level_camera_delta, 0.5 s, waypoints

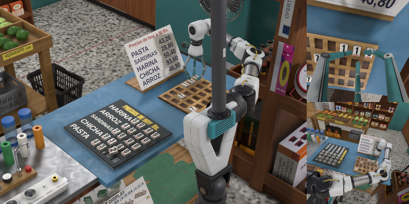R 233 1328 2161, 0 100 -1, 90 1 43, 41, tips 0 -27 199, 24 14 200, -23 13 199. Base. Camera 1383, 0 57 82, 100 -1 0

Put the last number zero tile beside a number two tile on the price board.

R526508535502520500501t500499501i500501500m499500499 B500500500
